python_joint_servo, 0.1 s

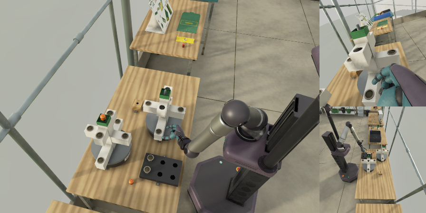R joints -62 45 -17 120 104 -52 46, 470 140 268, 80 2 -59, 3 -100 0, 37, tips 15 11 124, 15 82 125, 6 44 74, -10 40 66, -21 39 60. Torso joints 708. Base. Camera 238 796 1359, 25 -58 -78, -91 -41 2
arm.servo_j([-1.080, 0.792, -0.294, 2.099, 1.818, -0.907, 0.797])
arm.gripper.move(0.037)
arm.move_thumb(0.015, 0.011, 0.124)
arm.move_index(0.015, 0.082, 0.125)
arm.move_middle(0.006, 0.044, 0.074)
arm.move_ring(-0.010, 0.040, 0.066)
arm.move_little(-0.021, 0.039, 0.060)
torso.move(0.708)
base.move(0.000, 0.000, 0.000)

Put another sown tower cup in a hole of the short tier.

arm.servo_j([-1.077, 0.963, -0.280, 2.022, 1.694, -0.831, 0.894])
arm.move_ring(-0.010, 0.040, 0.065)
